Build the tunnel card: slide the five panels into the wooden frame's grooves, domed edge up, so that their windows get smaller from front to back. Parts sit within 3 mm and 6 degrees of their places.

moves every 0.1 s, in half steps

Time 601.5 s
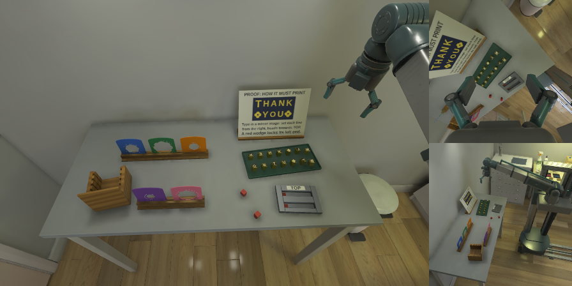C551 R590601367500600509572506431096e591551338

hold
R487502500501512504500
R466504499502528509500
R435508495501554517500
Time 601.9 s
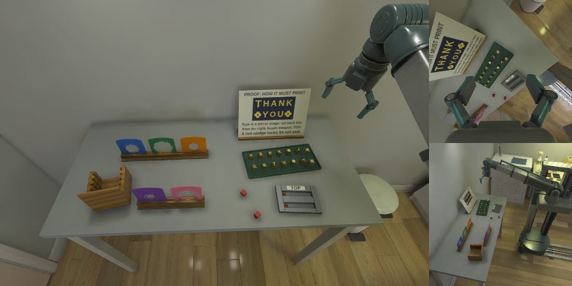C551 R588602367498600509566508425096e590551338

R405512493500580526500
R385514489496600534500
R374514485494610538500
R368512481488614540500
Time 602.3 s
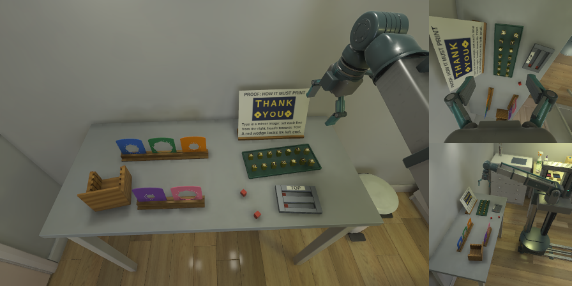C551 R573604366488599511525514404096e581553335

R369510478484614541460
R371508474476612541460
R373506470472612542460
R374504466466610542460
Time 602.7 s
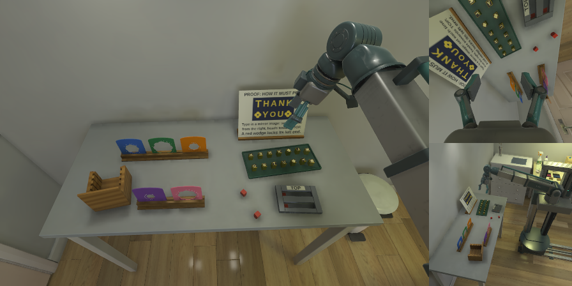C551 R550605362473595513457500410073e570556331

R375504463462610542460
R378502461456608542464
R380500457451606541500
R383496454445604540500
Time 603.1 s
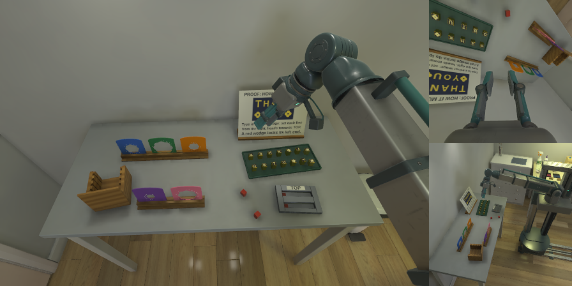C551 R531606355459590511418469452030e561559326

R386496452442602540500
R388494451438600538500
R391492448434598536500
R394490446429594536500
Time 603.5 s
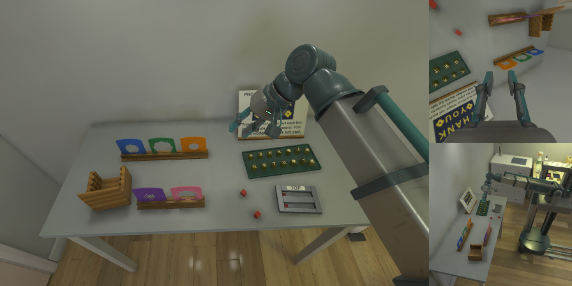C551 R515605349448585509415447505030e552561320

R397490443426592535500
R400488441422590533500
R402488440419588530500
R405486437415584528500
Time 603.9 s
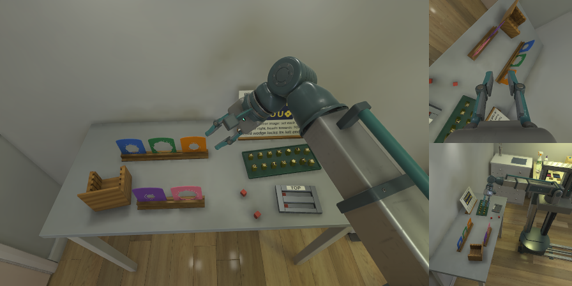C551 R499603340436577505442448563030e544564314

R408486438413582528500
R418486440414574524500
R430486446422564520500
R447488458438548515500
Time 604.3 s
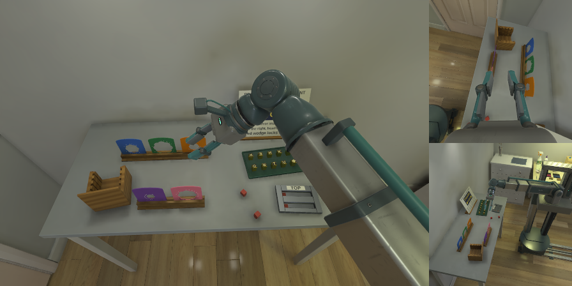C551 R484601329427568499485485598030e537566308

R463492468456532512500
R478494482472520507500
hold
hold
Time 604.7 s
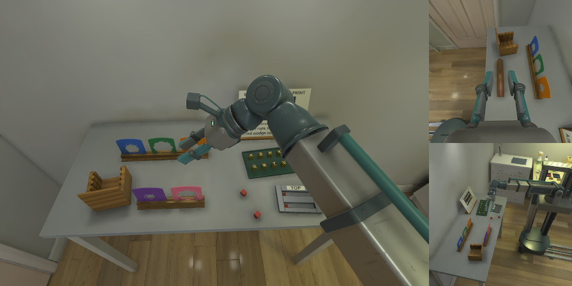C551 R481600326424565497497500600030e535567305

hold
hold
R497502500
R483512498
R463526496
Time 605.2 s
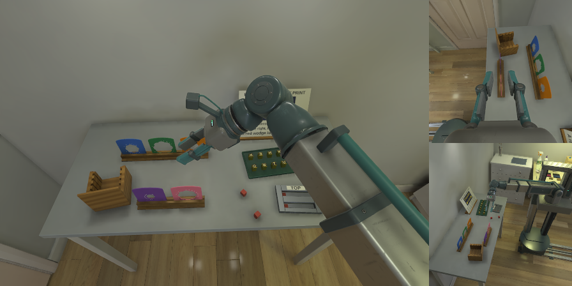C551 R480600326424565497497500600030e534567305

R437544494
R417558491
R404568491502498499500
R397574489
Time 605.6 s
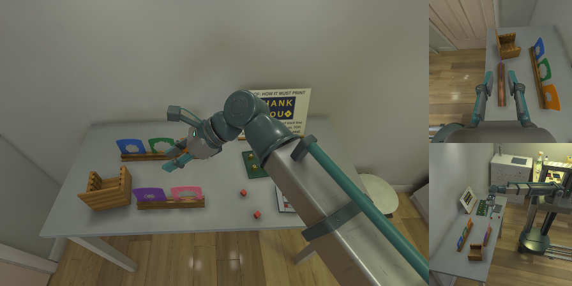C551 R469608325424565497497500600030e524574305

R397580489
R403584490
R417586491
R435586492
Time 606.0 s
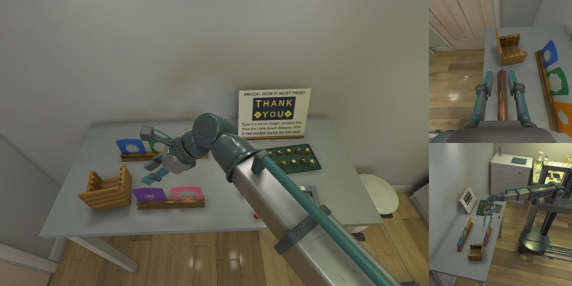C551 R453621323424565497496500600030e510585305

R458572495
R479552496
R492530499
hold
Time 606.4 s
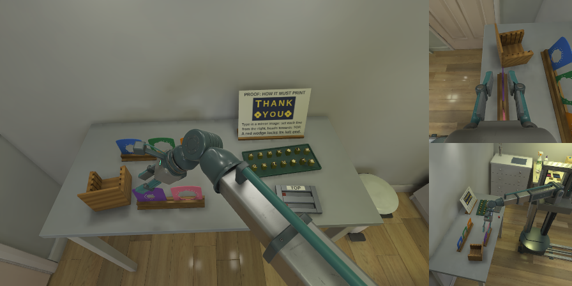C551 R448630323424565497496500600030e506593304

R500506500
hold
hold
hold
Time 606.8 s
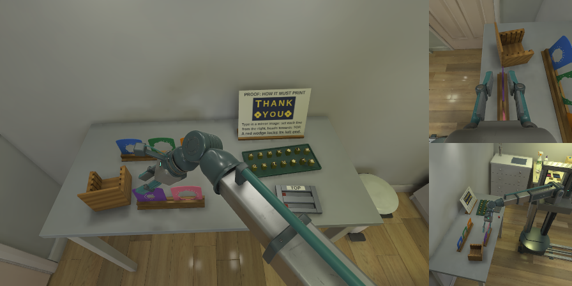C551 R448631323424565497496500600030e506593304

R500518503
R499536506
R499546506
R500544503
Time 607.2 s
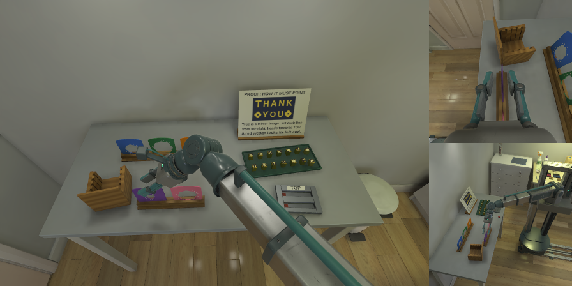C551 R448635323424565497496500600030e506597305

R501530502
hold
hold
R500502500500500500470
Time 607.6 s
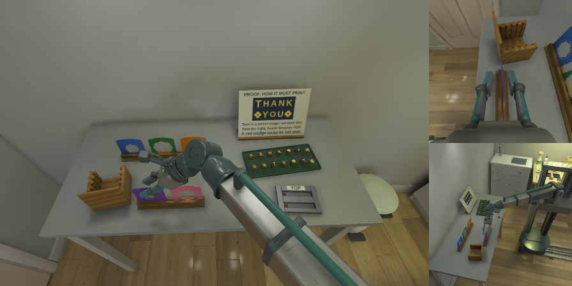C551 R448639324424565497496500600030e506600305

hold
hold
hold
hold
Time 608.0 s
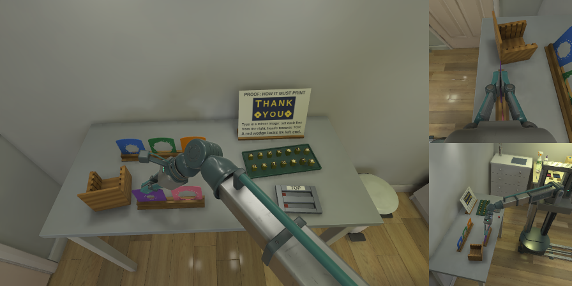C551 R448639324424565497496500600001e506600305

hold
hold
hold
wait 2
R500474500
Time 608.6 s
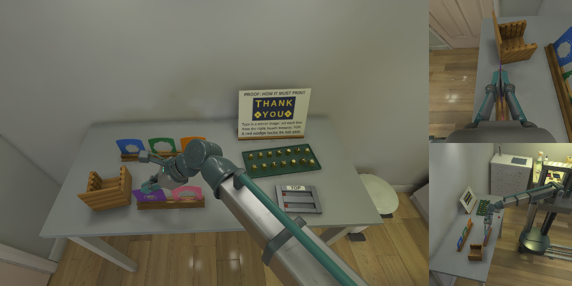C551 R448639323424565497496500600001e506600305

R500444500
R497406500
R493378501
R483362501500498500500
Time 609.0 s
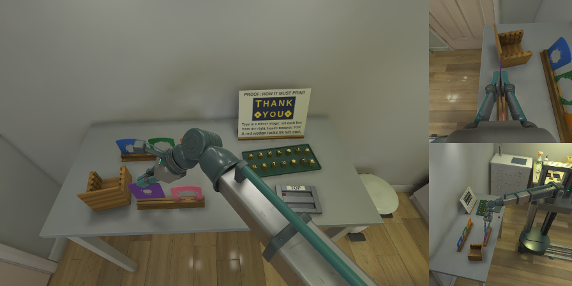C551 R448627324424565497496500600001e505590305

R471362502
R448392502498492501500
R421426503498488501500
R391462504497482500500
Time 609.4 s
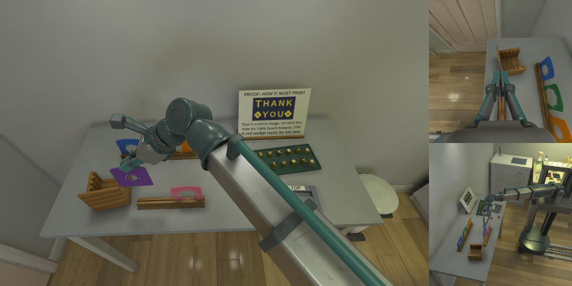C551 R441609324424565495493500600001e499574307

R371484504497480500500
R365498506497480500500
R372506506497480500500
R406516503
